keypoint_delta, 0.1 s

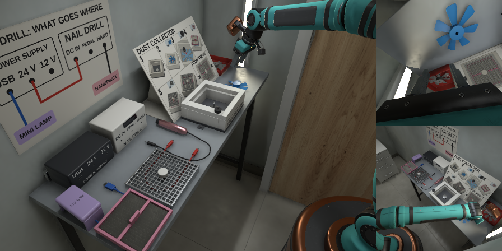R 220 537 1132, -26 93 26, -71 0 -71, 50. Camera 621, -1 63 78, 100 1 0

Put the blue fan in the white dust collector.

R503498440507504494506503496
